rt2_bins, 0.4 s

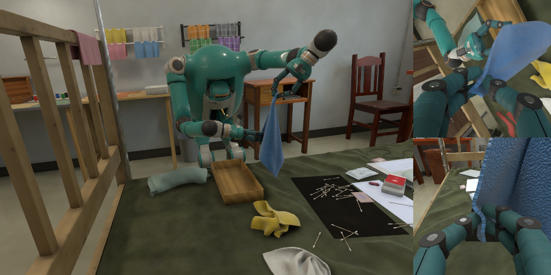R 560 64 265, 16 96 -22, 99 -16 3, 0, tips 0 -10 147, 12 7 148, -12 6 148. L 628 92 450, -32 -56 -76, 56 54 -63, 0, tips 0 6 146, 12 -8 148, -12 -7 147. Base. Camera 1448 -365 597, -93 19 -32, 22 97 -6

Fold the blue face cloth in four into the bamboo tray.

0 136 85 130 103 114 124 255 128 128 128 128 128 128 128 128 128 130 103 122 137 143 177 255 128 128 128 128 128 128 128 128 128 128 128 128
